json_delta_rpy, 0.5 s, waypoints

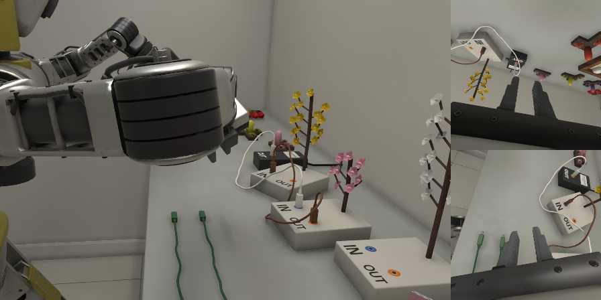R 429 -70 151, 29 61 -74, 91 8 42, 25. L 433 250 228, 71 -3 -71, 4 100 0, 25. Base. Camera 152 -779 385, 36 89 -29, 93 -37 4

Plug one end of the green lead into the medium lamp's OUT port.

{"right": {"position": {"x": -37.4, "y": -25.2, "z": -77.0}, "rotation": {"roll": 8.0, "pitch": 25.0, "yaw": -14.0}}, "left": {"position": {"x": 0.1, "y": 0.1, "z": 0.1}, "grip": 0.22}, "base": {"forward": -0.1, "left": 0.0, "turn_left": 0.0}}
